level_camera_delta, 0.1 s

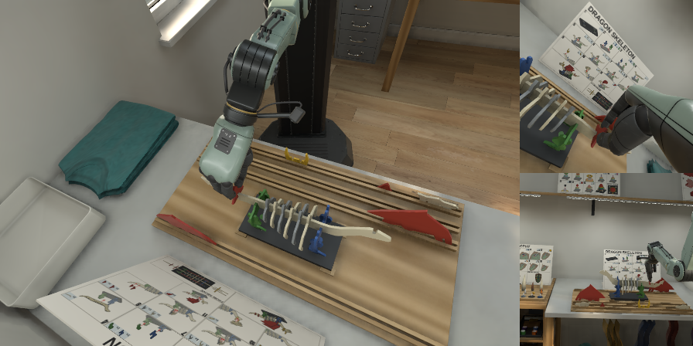R -130 505 287, -15 99 1, -50 -7 -86, 3, tips 19 39 148, 21 69 151, 8 54 76, -14 51 67. Base. Camera 656, -12 84 53, 99 14 0

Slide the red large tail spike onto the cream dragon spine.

R500504500500500500497t501508497i501491497m500500500r500500500 B500500500
